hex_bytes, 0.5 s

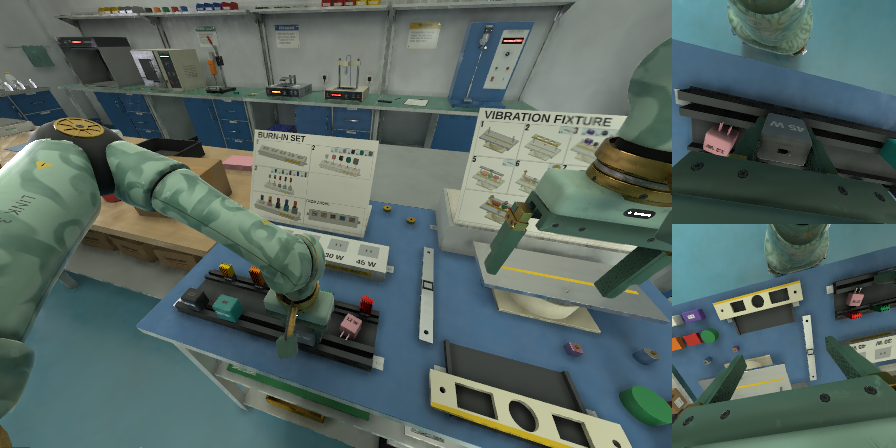R 257 217 172, 0 100 0, -96 0 28, 110. L -63 453 213, -1 100 -1, -96 -1 27, 50. Base. Camera 455, 0 63 77, 100 0 0

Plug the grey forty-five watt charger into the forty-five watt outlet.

8008008008008008000007F87FB741800800800A3C800800800
